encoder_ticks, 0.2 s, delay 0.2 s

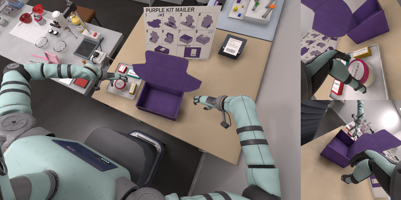R joints 44 71 -47 91 137 -72 -48, 462 -287 955, 1 8 -100, 16 98 9, 36, tips 13 15 105, 18 64 105, 4 64 105. L joints 54 70 -77 111 68 -33 25, 437 210 871, 0 -1 -100, -69 73 0, 81, tips 13 10 103, 18 -89 104, 4 -89 105. Torso joints 306. Base. Camera 223 -221 1623, 24 25 -94, 43 -89 -13
2549,2861,1514,3081,3612,1230,1505,36,13,15,105,18,64,105,4,64,105,2658,2847,1167,3306,2826,1669,2336,81,13,10,103,18,-89,104,4,-89,105,306,0,0,2048

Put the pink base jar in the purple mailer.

2549,2861,1515,3082,3612,1230,1505,36,13,15,104,18,64,105,4,64,105,2628,2815,1168,3270,2782,1686,2336,81,13,11,103,18,-89,105,4,-89,105,306,0,0,2048
